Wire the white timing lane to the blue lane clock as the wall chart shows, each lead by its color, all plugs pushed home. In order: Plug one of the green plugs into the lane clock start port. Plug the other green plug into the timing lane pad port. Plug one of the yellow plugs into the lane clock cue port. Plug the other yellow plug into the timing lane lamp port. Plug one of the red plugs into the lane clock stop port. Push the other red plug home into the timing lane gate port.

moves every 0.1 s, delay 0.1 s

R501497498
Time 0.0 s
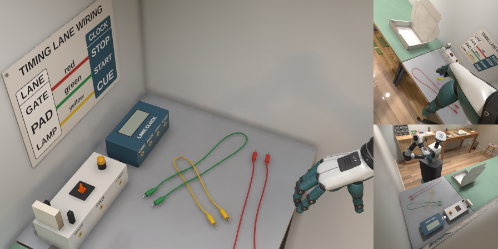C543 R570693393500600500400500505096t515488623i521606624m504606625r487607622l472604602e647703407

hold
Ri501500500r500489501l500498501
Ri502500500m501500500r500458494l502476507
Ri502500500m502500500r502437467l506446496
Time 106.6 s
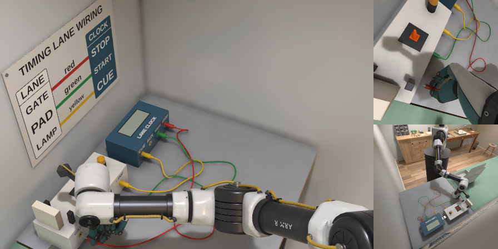C543 R444754416470587461552550569006t514533625i524554626m507555625r490541561l478540555e526701398

hold
hold
R500498500
hold
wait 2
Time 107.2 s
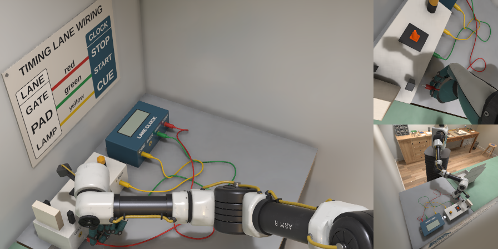C543 R444754416469587461552550569006t514533625i524554626m507555625r490541561l478540555e525701398

R500499501500502500500
R499499503499503500500
R497499503
R497498503
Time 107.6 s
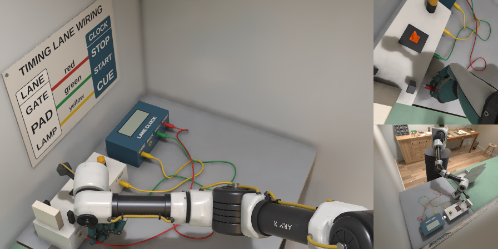C543 R443754417469586461554550568006t514533625i524554626m507555625r490541561l478540555e525701397

R496498502
R497498502
R496498501
R497498501
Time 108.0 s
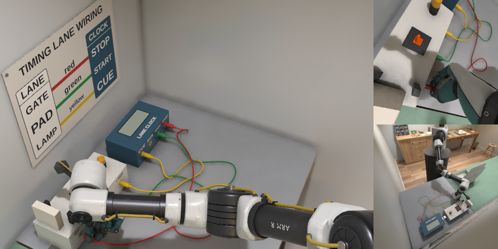C543 R441754418468586460554551567006t513533625i524554626m507555625r490541561l478540555e522701395

R498498501
Rt503511497
R499498500t504512497i499494498m499495498r500500499
hold
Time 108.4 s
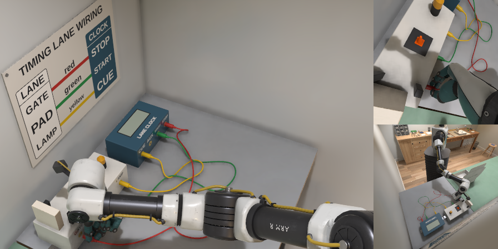C543 R440754418469586460554550567006t513534625i524554626m507555626r490541561l478540555e520700394

Rt504513496i498493498m499494497l500500499
hold
Ri498493497r500501499l500500499
R499497500t505511497m500494497
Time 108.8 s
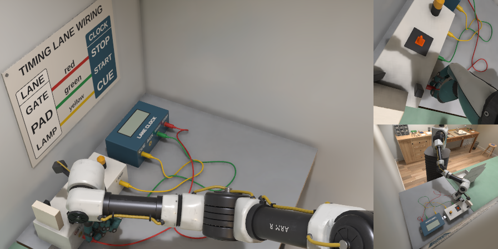C543 R440754418469586460554550568005t513534624i524553626m506555626r490541560l478540554e520700394

R496497500t505510497i499494497
R494496500t505508498i499495498m500496498r500499501l501500501
R493496500
R494497501r500499502
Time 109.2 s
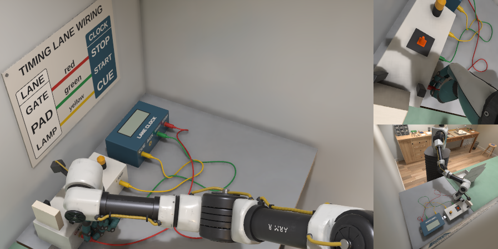C543 R439754419469586460554550567006t513534624i524554626m506555625r490541560l479540555e518700393

R494496501
R493496501
R492496501
R492497501
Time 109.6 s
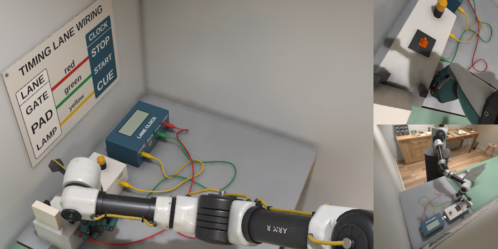C543 R438754419469587460554550567006t513535624i524554626m505557626r490541561l479540555e515699390

R493497501m500493497l500499501
hold
hold
hold
R501499497t502502500i500499500m500497499
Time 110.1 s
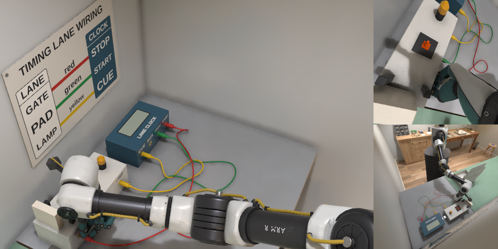C543 R437753420469587461554550568002t514537624i523551625m506556625r490541562l479539556e514698390

R505499496500500500500t499500500i500501500m500500501
R506499496t500498500i500502500m500502500
R506499497t500496500i500504500m500504500
Rt500490500i501514500m500510499r500500501l500500501
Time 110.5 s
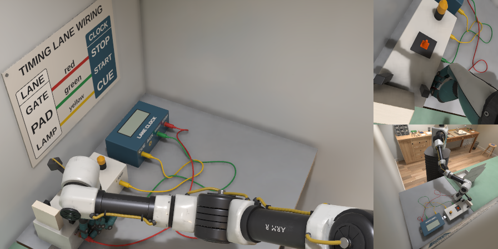C543 R438753420469587461554550568005t514535624i523553625m506557626r490541562l479539556e516699391

Rt500489500i500515500m500510499r500500502l500500502
Rt501493500i500510500m500506500
R502498499t501499500i500503500r500500502l500500502
Ri500499500r500500502
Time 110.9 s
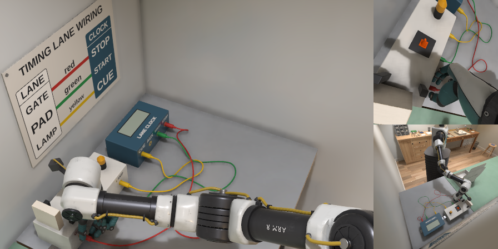C543 R438753419469587461554550568027t515525624i524567625m506567625r490541564l478539558e517699392

Rt500502500
Rr500500501l501500501
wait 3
Rt500499500i500501500
R504499497500502500500t501505499i500498500m500497499l500500499
R506500494499504499500t500502500l500499500
R509501493498506499500t501507499i499497500m500496499l500500499
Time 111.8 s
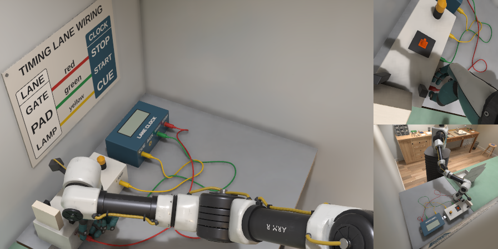C543 R439754419469587461555550567021t515529624i524565625m506565625r490541566l479539559e518700393

R509501492497508498500t500498500i500501500m501501500l500500501
R509501493497510498500t500506498i500497499m500497499r500500499l500500499
R507501493497510498500t501510497i500494498m500495498r500500497l500500497
R505500496498508498500t501517495i499491498m500491497l501500497
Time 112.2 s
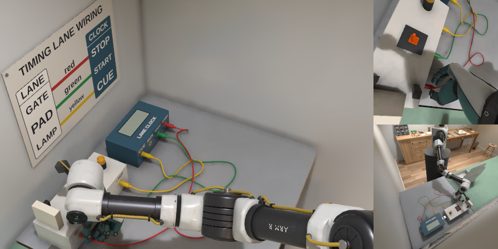C543 R441755417467586461562551560018t515531623i523564625m506564624r490541565l479539559e520701394

R504499497498506499500t502515495i499493498m500493497r500500497l501501497
R503498498499503499500t502513496i499495499m500493498r500500497l501501498
Rt501510496l500500498
Rt502513495i499495499m499493498r500500497l500500498
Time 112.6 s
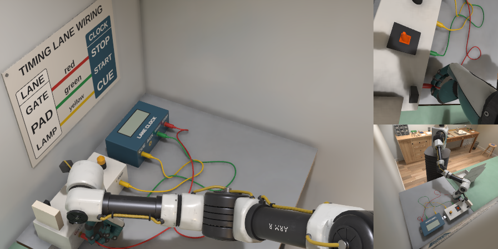C543 R442755416465586462568551553003t516540621i523556623m507559623r490541561l479540555e520700394

Rt502514495m499492497l500500498
Ri499494498r499501497l500501498
Rt502515495m499492497l500501498
Rt502515494
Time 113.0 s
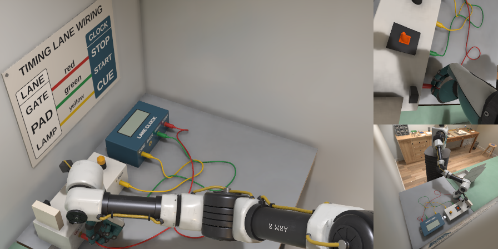C543 R442755416465586462568551553001t515540622i522555623m506558624r490541558l479540553e520700394

Ri499494498m500491497r500501499l500501499
R501497500t502516494i499493498
R500496500r500501499
R498496501m499491496r500501499
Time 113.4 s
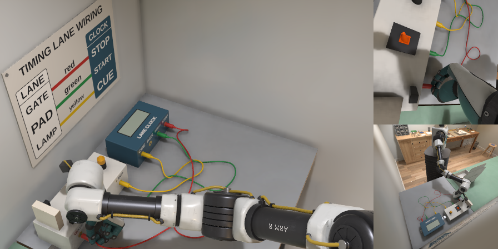C543 R442755416465586462568551553000t515541622i522555624m507557624r490542557l478541551e519700393

R497497502t502513495m499492497
R496497502t503515494i499492497m499491496
R494497502t503516493i499491497
R493497503m499490495
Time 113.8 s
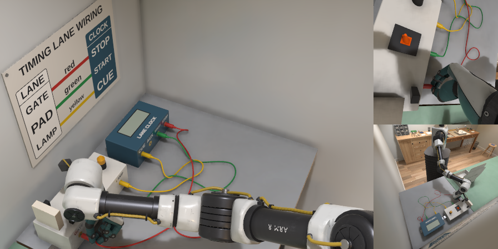C543 R442755416466586462569550553000t514542622i522556624m506556625r490543556l478541551e517699392

R492497503
R492496503
R492496503
hold
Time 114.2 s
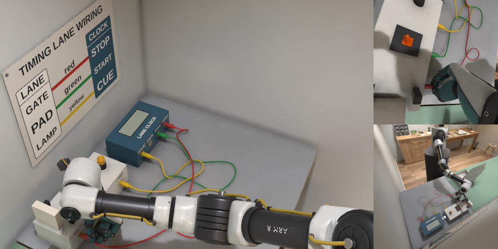C543 R441754417467586462569550552000t513543622i522556625m505556625r490543556l478541551e515699390

hold
hold
R491497500
R491497499
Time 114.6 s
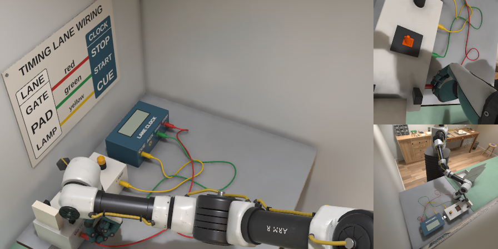C543 R441754417467586462569550552000t512543622i522556625m505556624r490543556l478541551e515699390

R490497498
hold
hold
R493498500
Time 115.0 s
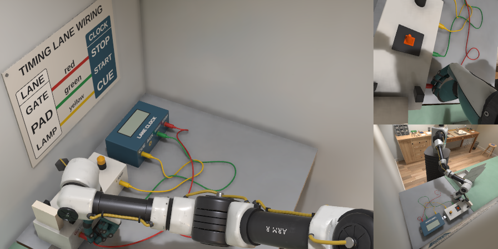C543 R440754416466586462569550552000t513543622i522556625m505556624r490543556l478541551e514699389

R495499499
R495500500
R495500501
hold
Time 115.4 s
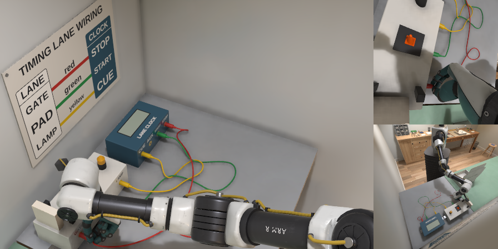C543 R440755417466586462569550552000t513543622i522556625m505556624r490543556l478541551e514699389

R496499501
hold
R495498501
R495497500
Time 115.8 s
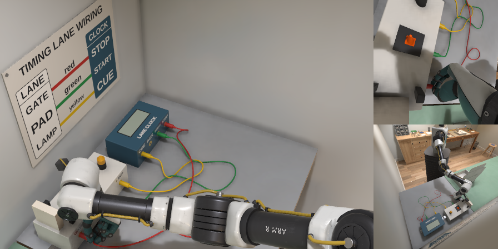C543 R440755417466586462569550552000t512543622i522556625m505556624r490543556l478541551e514698389

hold
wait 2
R498498499t504513495i499492497m500492496
R501498499t503502499i500499499m501499499r500499502l500499501
R502498499t503489502i501507500m501507500r500498507l501498506
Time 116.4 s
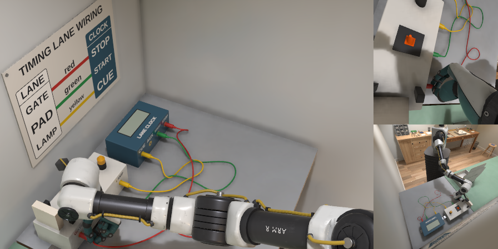C543 R440755417466586462569550552000t513543622i522556625m505556624r490543556l478541551e514699390

R503497499t502488503i501507501m501507501r500498509l501498507
R504494498t502474502i501520501m500520501
R507488499499499500500t501477501r500499503l500500503
R516479504498498498500t500487500i500511500m500511500r500500502
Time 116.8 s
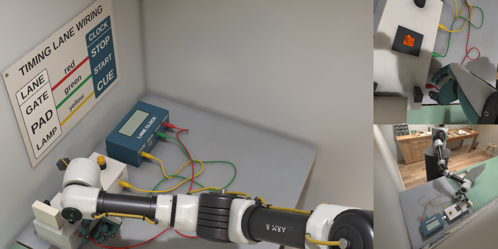C543 R441754416465586462568551553033t515523625i524571626m506571626r490540565l479539558e517699392

R526471512496497496500t500498500r500500501l500500501
R535469522495495495500
R539472530493494494500
R540476535493493493500
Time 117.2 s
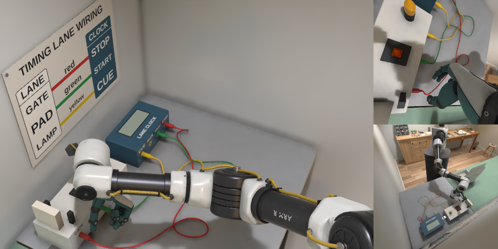C543 R451745422472586457568550553046t515516625i523577626m506577625r490540566l479539559e524694403

R538479535493494494500
R532483529495495496500
R525486521497497497500
R516489512
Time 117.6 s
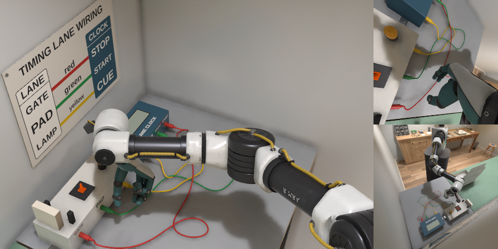C543 R464738434481583448568549554046t515517625i523577626m506577625r490540566l479539559e533679416

R509493505
hold
hold
hold
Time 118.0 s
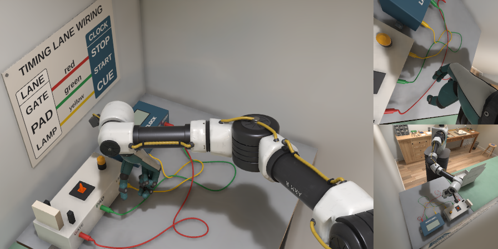C543 R466736437482583448568549555046t515517625i523577626m506577625r490540566l479539559e535673419

hold
hold
R503498497
R504498497
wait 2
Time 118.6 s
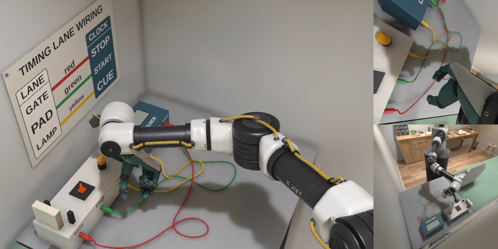C543 R467736437482583448568549555046t515517625i523577626m506577625r490540566l479539559e535672419

hold
hold
hold
hold
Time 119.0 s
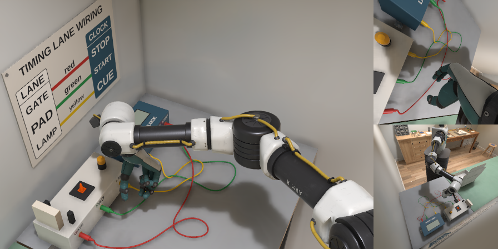C543 R467736437482583448568549555046t515517625i523577626m506577625r490540566l479539559e535671420

hold
hold
hold
